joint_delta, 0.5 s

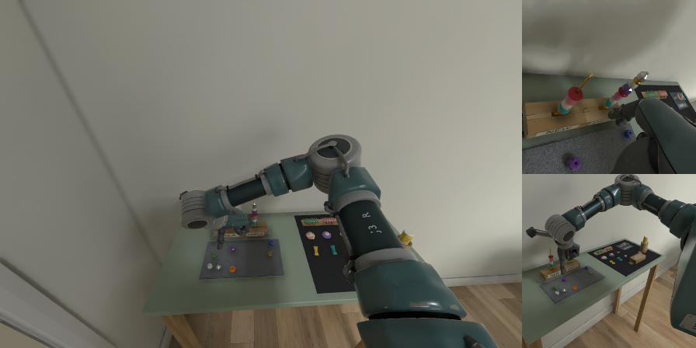R joints 105 25 -115 104 75 -98 141, 530 -100 92, 0 0 -100, 44 -90 0, 96, tips 15 -11 123, 24 106 124, 6 105 126, -10 41 66, -21 39 60. Torso joints 628. Base. Camera 137 -36 572, 79 -32 -53, -38 -93 0

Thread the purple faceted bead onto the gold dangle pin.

R466459499458488509511475t500517501i500483501m500482500r500500500l501500500 B500500500
